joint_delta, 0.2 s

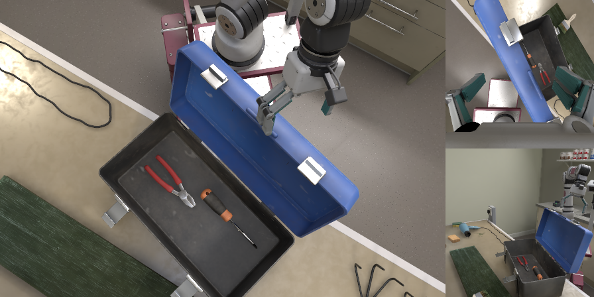R joints -37 -12 -22 97 -18 74 -173, 594 11 1434, 38 -13 -91, 12 -97 19, 120. Torso joints 505. Camera 792 -175 2097, -24 6 -97, 18 98 2

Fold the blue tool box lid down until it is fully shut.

R431494444503492497502500
